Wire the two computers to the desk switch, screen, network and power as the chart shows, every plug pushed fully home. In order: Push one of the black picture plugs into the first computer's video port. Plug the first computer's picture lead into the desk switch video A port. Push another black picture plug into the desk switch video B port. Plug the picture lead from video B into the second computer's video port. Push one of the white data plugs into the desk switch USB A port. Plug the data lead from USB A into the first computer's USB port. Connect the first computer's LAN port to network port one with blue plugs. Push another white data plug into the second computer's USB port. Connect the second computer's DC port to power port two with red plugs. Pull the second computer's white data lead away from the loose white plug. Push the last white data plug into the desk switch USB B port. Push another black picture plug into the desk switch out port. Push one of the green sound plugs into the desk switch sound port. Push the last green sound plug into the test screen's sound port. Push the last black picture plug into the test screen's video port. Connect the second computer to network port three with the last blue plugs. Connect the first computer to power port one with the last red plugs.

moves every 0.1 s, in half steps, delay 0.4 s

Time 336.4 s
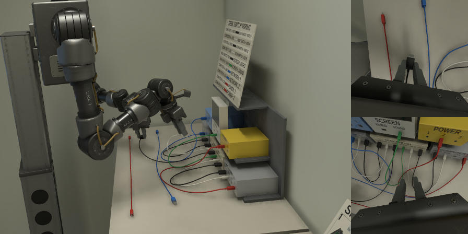C517 R503628609536591522552500415020e429613555 L454656684511590542597500476019e390606712

L586448470500542500500
L587454464502542499500
L587462457499542498500
L586466453499542498500
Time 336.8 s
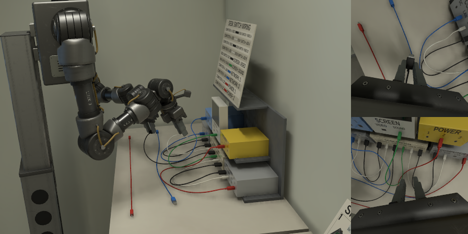C517 R503628609536591522552500415020e429613555 L468646677521591537586500449019e398607706

L585468451500542500500
L584470449502542499500
L585472447499542498500
L580476443499544498500
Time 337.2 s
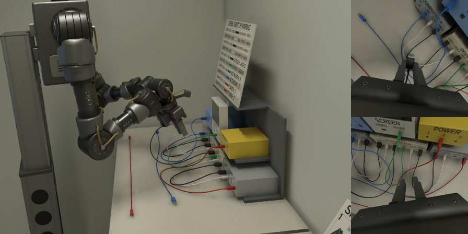C517 R503628609536591522552500415020e429613555 L485637670531591529568500427019e408607698

L572484436500544500500
L563498430500540500500
L561514429499536498500
L556528447499526498500
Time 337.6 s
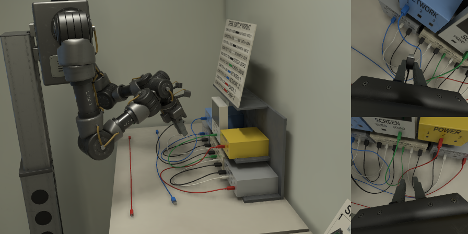C517 R503628609536591522552500415020e429613555 L502632660538591519545501410019e418605688

L555536474499514498500
L553534495
L548526506
L533516506500500500500
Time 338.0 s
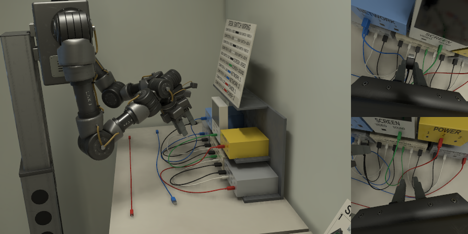C517 R503628609536591522552500415020e429613555 L516631647541591508518500402019e428601678

hold
hold
hold
hold
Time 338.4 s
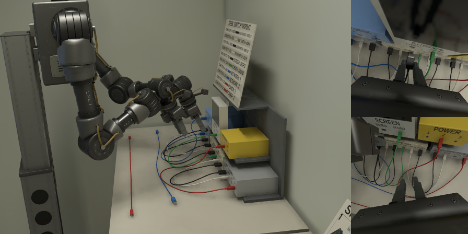C517 R503628609536591522552500415020e429613555 L526637644542591505512500401019e436596678

hold
L506502501
L511502502
L516502501
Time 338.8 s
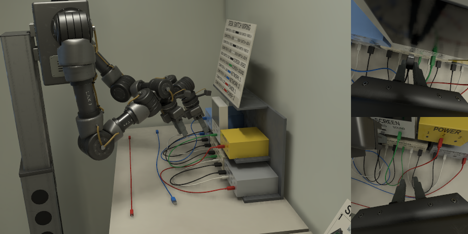C517 R503628609536591522552500415020e429613555 L528638644542591505511500401019e438595678

L517500500
L518500502
L521500502
L527500503
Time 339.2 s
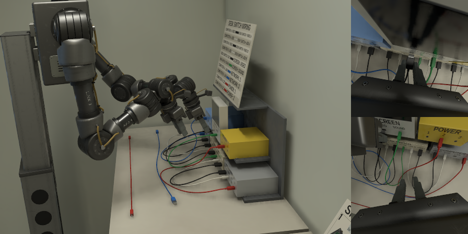C517 R503628609536591522552500415020e429613555 L530638645542591505512500401019e438594678

L529500504
L527502503
hold
L517502503
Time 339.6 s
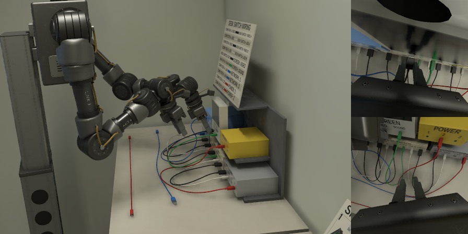C517 R503627609536591522552500415020e429613555 L532638645541591505511501401019e441592677

L511502502
L508502502
hold
hold
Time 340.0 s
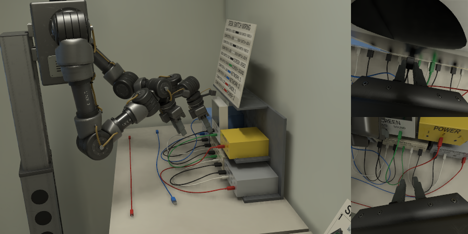C517 R502627609536591522552499415020e429613555 L532638645540591505511501401019e443591676

R516504481500514500511 L506502501501500497512
R533506463500528500500 L503502501
R541506447500536500500
R534504443503540501500 L497500499499500498500
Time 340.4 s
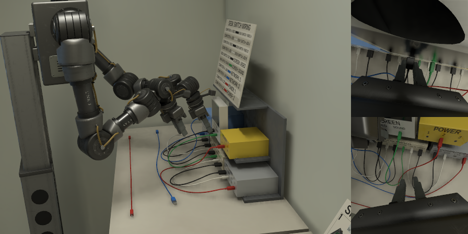C517 R503628609536591522552500415020e429613555 L532638645541591505511501401019e442592676

R517502440502542499500
R502500436500542500500 L491496501
R489500435500542500500 L479484498
R481502433500542500500 L461470496
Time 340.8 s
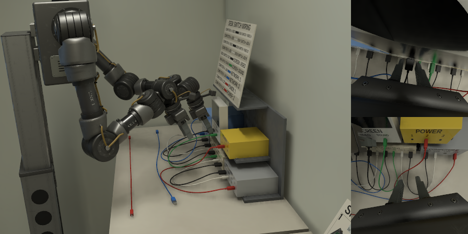C517 R509629602539591515536500407031e433613549 L533639645542591505511501401031e442592677

R475500432500542500500 L444456497500498500500
R471500433500542500500 L434454507500494500497
R469502434500542500500 L430464536500484500500
R470506436498540501500 L431480572501472502500
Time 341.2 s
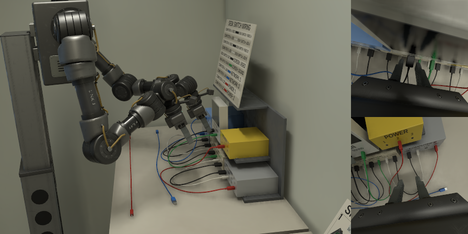C517 R509629589542591504508501400031e437611537 L530637645542591505511500401031e440593677

R475514442498540501500 L436494597501464502500
R476526451500542500500 L441500609501458502500
R477540460500542500500 L442504613501456502500e449520550
R476552468500542500500 L441502611500458500500
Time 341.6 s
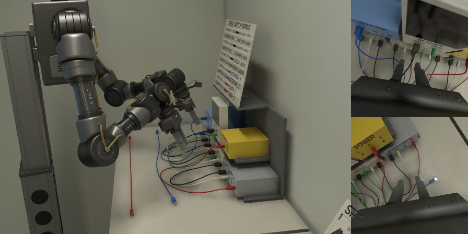C517 R504629575542590491479500402031e438608524 L517629648542590507518500402028e430600677

R478560471500542500500 L439502612500458500500
R479564476500542500500 L441500611501456502500
R480562478501540502500 L442500610501458502500
R479560480501538502500 L442500610501458502500
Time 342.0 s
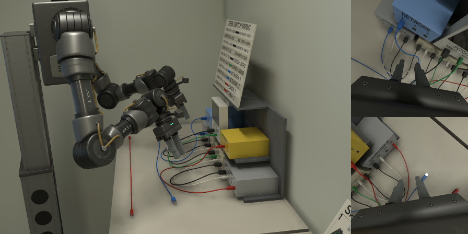C517 R499635566538590480453500412031e436605515 L505628669538591519544500410028e420605686

R481556479500536500500 L443502607500458500500
R482554481500534500500 L444502606500458500500
R483550483500532500500 L445506603501460502500
R485544486501528502500 L447514602501460502500
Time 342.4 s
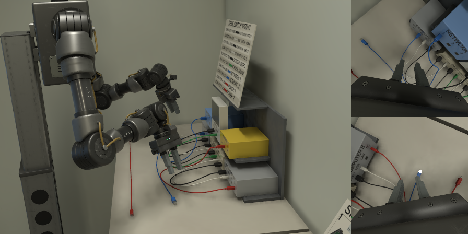C517 R495648561530591470430500429031e437603512 L494628690531591528567500426028e409607696

R492528491500518500500 L451534592502460499500
L460554579502460499500
L467568562501464502500
L474570550500468500500
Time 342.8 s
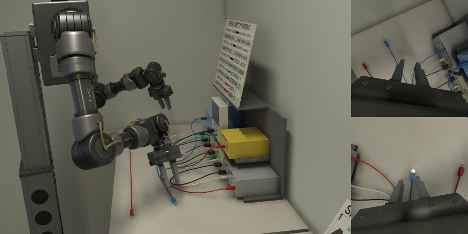C517 R491658557523590464415500447031e437603512 L483629711522591536585500448028e400607704

L477568540500472500500
L477564538500474500500
L481560535500476500500
L481554532500478500500
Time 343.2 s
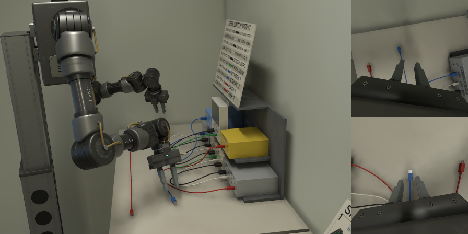C517 R491660557521590463413500451031e437604513 L475640726512591541596500472028e393606711

L483550531500480500500
L485544527500482500500
L490528517500488500500
hold
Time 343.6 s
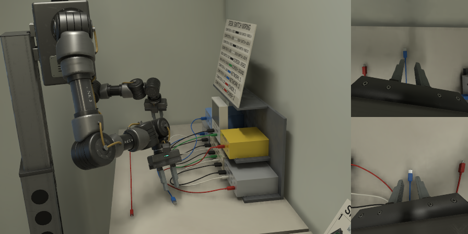C517 R491660557521591463413500451031e437604513 L471653733504591542599500489028e391605714

L500500500
hold
hold
R502514496500508500497 L499514503500492500497
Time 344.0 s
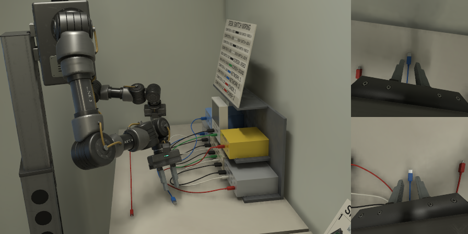C517 R491660557521591463413500451031e437604513 L468660738500591542600500500028e390604715

R503530491500516500500 L500528507500484500497
R503540491500518500500 L500538507500480500500
R504538495500514500500 L500538507502484499500
R502534496 L499536503
R501528497 L498530501
R500518500 L499518498
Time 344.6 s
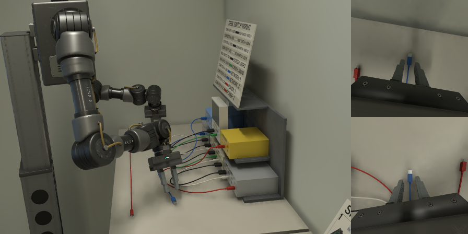C517 R491663556519591462410500456028e437604514 L468663738498591542600501505025e392604715

hold
hold
R500502500501500502471 L500500500498500501475
hold
